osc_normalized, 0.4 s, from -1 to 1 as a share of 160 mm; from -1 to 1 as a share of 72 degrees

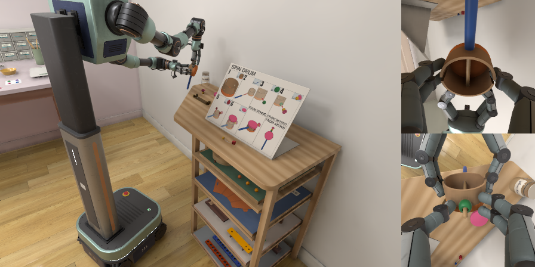R 664 -90 1120, 2 8 -100, 94 33 5, 33, tips 0 -27 146, 12 23 147, -12 23 146. L 654 -68 1079, 29 -95 -7, 96 29 3, 65, tips 0 42 145, 12 -40 147, -12 -40 147. Base. Camera -586 -1039 1544, 70 50 -52, 59 -81 3

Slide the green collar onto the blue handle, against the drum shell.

[0.005, -0.001, 0.080, 0.000, 0.000, 0.000, 0.61, 0.000, 0.019, -0.008, 0.000, -0.029, -0.010, 0.000, -0.017, -0.003, -0.455, 0.128, 0.212, -0.035, -0.202, -0.283, 0.21, 0.000, 0.000, 0.000, 0.000, -0.022, 0.000, 0.000, -0.008, -0.006, 0.000, 0.000, 0.000]
